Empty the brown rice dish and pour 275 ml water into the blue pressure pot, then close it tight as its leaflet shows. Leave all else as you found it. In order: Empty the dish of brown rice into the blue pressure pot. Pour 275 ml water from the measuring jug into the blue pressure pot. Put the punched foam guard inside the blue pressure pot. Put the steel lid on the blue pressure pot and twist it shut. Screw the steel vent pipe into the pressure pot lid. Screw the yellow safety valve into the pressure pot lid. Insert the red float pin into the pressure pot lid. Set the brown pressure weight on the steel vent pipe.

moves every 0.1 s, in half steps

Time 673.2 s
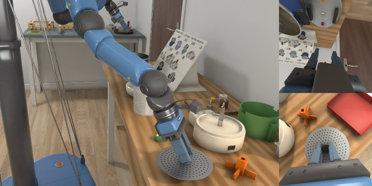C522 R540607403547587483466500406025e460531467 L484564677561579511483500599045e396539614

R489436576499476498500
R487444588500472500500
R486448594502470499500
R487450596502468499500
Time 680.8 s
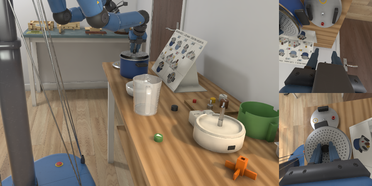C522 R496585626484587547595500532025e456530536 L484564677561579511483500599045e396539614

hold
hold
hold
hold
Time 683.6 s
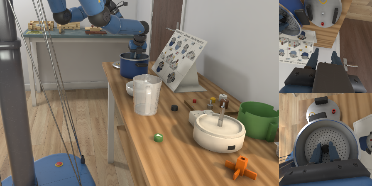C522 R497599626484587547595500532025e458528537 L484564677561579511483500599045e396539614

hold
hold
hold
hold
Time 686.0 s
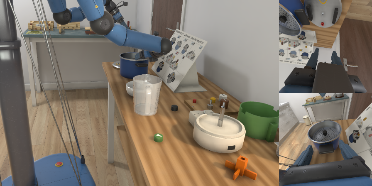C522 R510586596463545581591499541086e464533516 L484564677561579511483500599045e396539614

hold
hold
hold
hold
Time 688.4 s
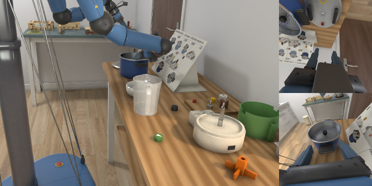C522 R510587596463545581591500541086e464533516 L484564677561579511483500599045e396539614

hold
hold
hold
hold
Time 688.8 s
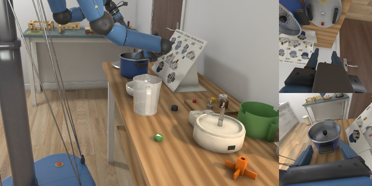C522 R510587596463545581591500541086e464533516 L484564677561579511483500599045e396539614

hold
hold
hold
hold
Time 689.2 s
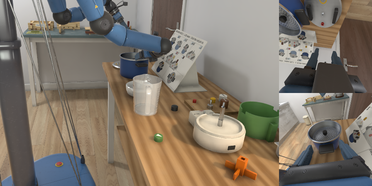C522 R510587596463545581591500541086e464533516 L484564677561579511483500599045e396539614

hold
hold
hold
hold
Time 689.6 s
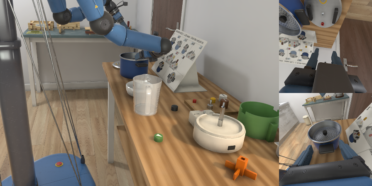C522 R510587596463545581591500541086e464533516 L484564677561579511483500599045e396539614

hold
hold
hold
hold
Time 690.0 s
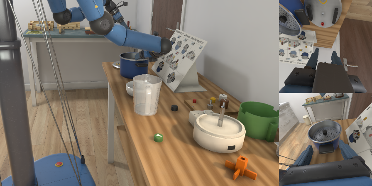C522 R510587596463545581591500541086e464533516 L484564677561579511483500599045e396539614

hold
hold
hold
hold
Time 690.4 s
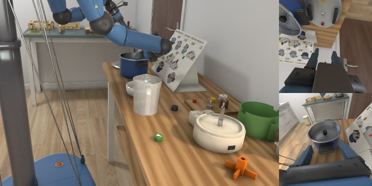C522 R510587596463545581591500541086e464533516 L484564677561579511483500599045e396539614

hold
hold
hold
hold
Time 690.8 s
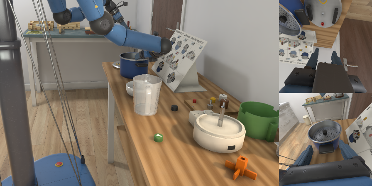C522 R510587596463545581591500541086e464533516 L484564677561579511483500599045e396539614

hold
R500502500
R498512504
R495526510
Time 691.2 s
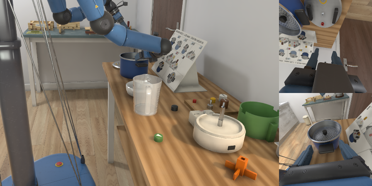C522 R510588597463545581591500541086e464533516 L484564677561579511483500599045e396539614

R492538514
R492546517498502501500
R492544517
R494534513499500498500
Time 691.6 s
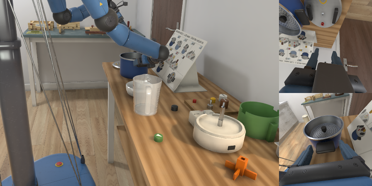C522 R508597600463545581591501541086e469530520 L484564677561579511483500599045e396539614

R497520507
hold
hold
R499498498500500500460
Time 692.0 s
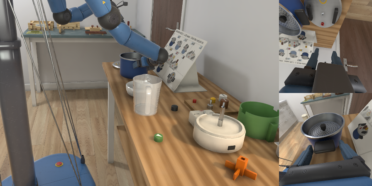C522 R508600601464546581591500541086e471528522 L484564677561579511483500599045e396539614

R500498500500500500460
R500500500500500500460
R500500500
hold
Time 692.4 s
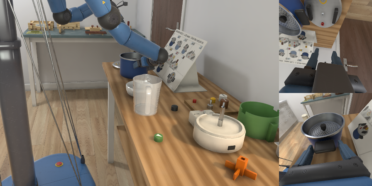C522 R508600601464546581591500541073e471528522 L484564677561579511483500599045e396539614

R500498500500500500460
R500498500500500500490
R500498500500500500490
R500498500500500500490
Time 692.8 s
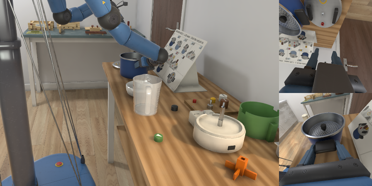C522 R508600601463546581591500541064e471529522 L484564677561579511483500599045e396539614

hold
hold
hold
hold
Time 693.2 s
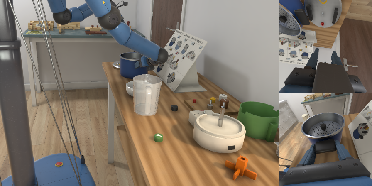C522 R508600601463546581591500541064e471528522 L484564677561579511483500599045e396539614

hold
hold
R503496501
hold
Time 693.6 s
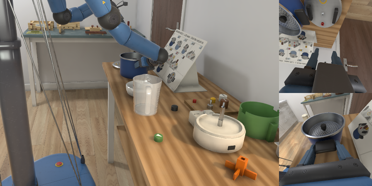C522 R508600601463546581591500541064e471528522 L484564677561579511483500599045e396539614

hold
hold
hold
hold
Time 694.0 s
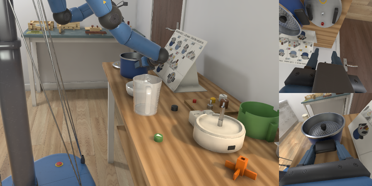C522 R508600601463546581591500542064e471528522 L484564677561579511483500599045e396539614

R500498488500506500500
R498498478500508500500
R495496470500510500500
R495496465502508499500
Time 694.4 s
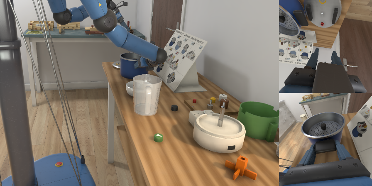C522 R508600599467546582593500537064e465532518 L484564677561579511483500599045e396539614

R496496464503508501500
R495496465503506501500
R495496465503506501500
R493496467503506501500
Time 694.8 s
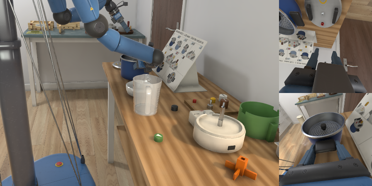C522 R507600592473546584595500530064e458536513 L484564677561579511483500599045e396539614

R494496468502506499500
R493496467502506499500
R493496467503504501500
R494496468502504499500
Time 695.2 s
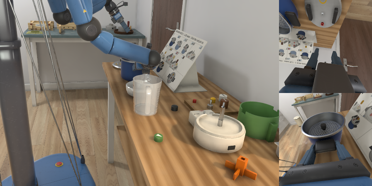C522 R506600587478546586597500525064e452539509 L484564677561579511483500599045e396539614

R495496477502502499500
hold
hold
hold
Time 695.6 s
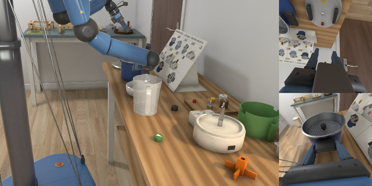C522 R505600584479546586597500523064e449539507 L484564677561579511483500599045e396539614

hold
hold
hold
hold
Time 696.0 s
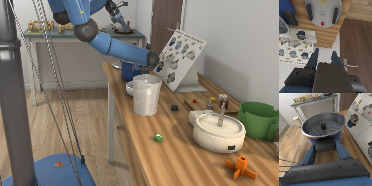C522 R505600584479546586597500523064e449539507 L484564677561579511483500599045e396539614

hold
hold
hold
hold
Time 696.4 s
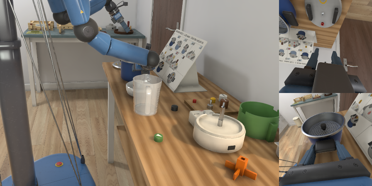C522 R505600584479546586597500523064e449539507 L484564677561579511483500599045e396539614

hold
L497500499
L496516500499498506500
L493534504497498514500
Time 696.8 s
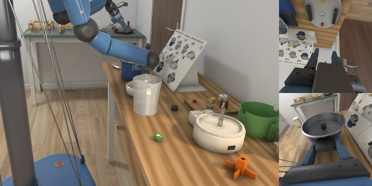C522 R505600584479546586597500523064e449539507 L484566677559580511482500598045e397539614

L493554507496498519500
L489570509494496525500
L488576510495494529500
L488576510493494530500
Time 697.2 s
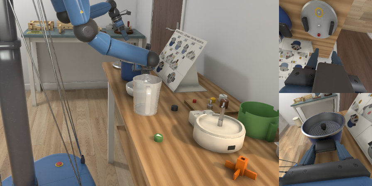C522 R505600584480546587597500523064e449540507 L482581679543590509480500598045e401537617

L488576510494494528500
L486572509494494528500
L488558507495496522500
L492540505498498515500
